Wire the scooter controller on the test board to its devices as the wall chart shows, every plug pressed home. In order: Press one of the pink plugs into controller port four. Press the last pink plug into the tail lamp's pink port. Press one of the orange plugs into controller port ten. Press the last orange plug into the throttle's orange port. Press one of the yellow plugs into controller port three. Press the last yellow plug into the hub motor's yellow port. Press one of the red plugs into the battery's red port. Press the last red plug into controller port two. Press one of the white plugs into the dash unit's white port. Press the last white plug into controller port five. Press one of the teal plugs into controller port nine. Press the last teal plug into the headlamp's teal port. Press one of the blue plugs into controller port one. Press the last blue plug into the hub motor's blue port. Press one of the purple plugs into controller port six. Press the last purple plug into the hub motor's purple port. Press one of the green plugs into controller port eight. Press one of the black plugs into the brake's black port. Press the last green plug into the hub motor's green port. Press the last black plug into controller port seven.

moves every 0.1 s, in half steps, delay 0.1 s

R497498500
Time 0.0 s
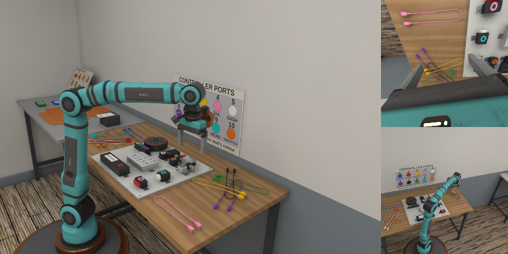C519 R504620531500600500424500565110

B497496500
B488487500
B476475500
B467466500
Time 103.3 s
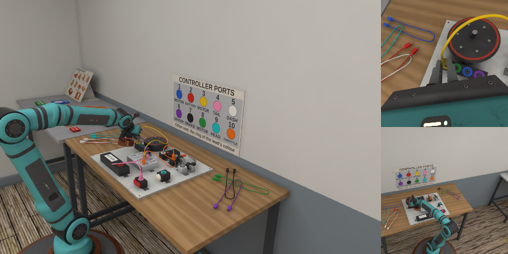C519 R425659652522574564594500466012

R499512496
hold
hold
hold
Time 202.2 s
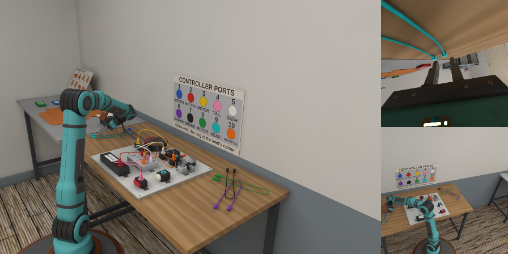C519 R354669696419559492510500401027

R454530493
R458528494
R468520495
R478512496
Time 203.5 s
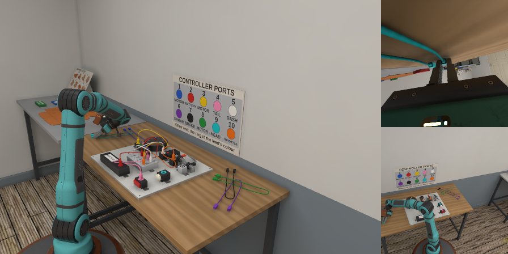C519 R345675696419559492509500400012

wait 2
R500486496
R502472498500502500500
R504444500500506500500
R506414503500510500500
R509376507500514500500
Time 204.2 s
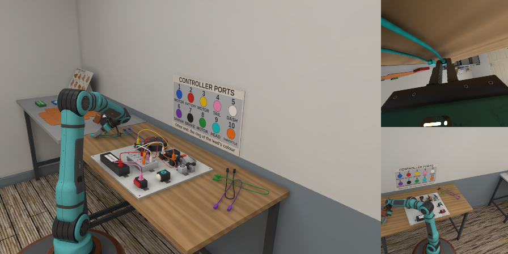C519 R346671696419559493508500400012

R511342509502514500500
R513316511502512500500
R514302510502510500500
R506296506
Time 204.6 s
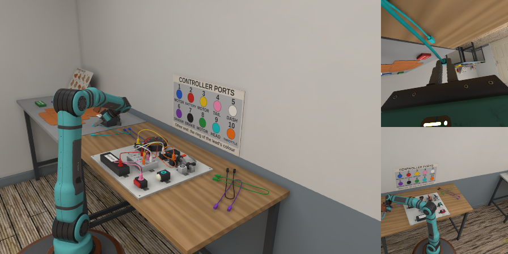C519 R348648698419559499501500400012

R496294500
R480296492500500500500
R472298488
R476302494500502500500
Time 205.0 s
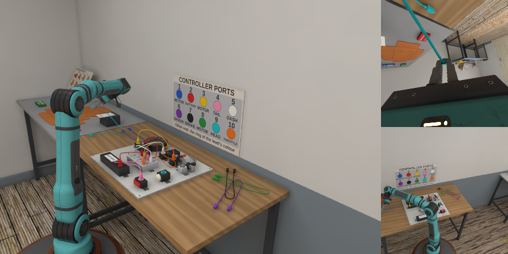C519 R347618698420560501499500400012

R492308508500506502500
R522314530500512502500
R551322551500518502500
R572328566500524502500
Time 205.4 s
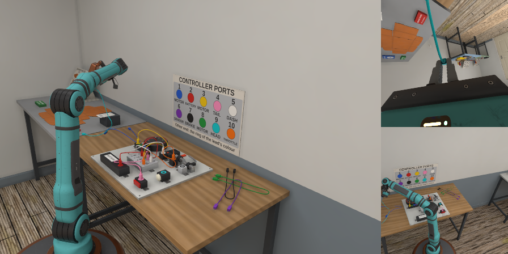C519 R346590700420560503496500400012

R580336572500528502500
R578352570502528502500
R570368562502528502500
R561390553502524502500
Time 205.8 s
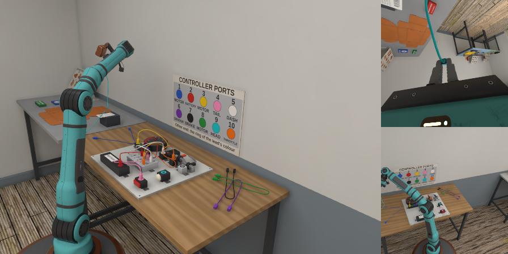C519 R358566711421560514482500402012

R552406545500522502500
R546420539500520500500
R542428534500520500500
R537436529500518500500
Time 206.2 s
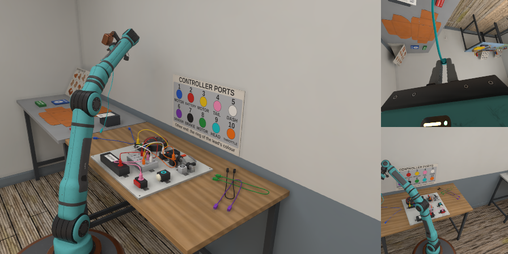C519 R365553718423560522472500404012

R532442521503514501500
R523454511501512502500
R515462501
R510470492500506500500
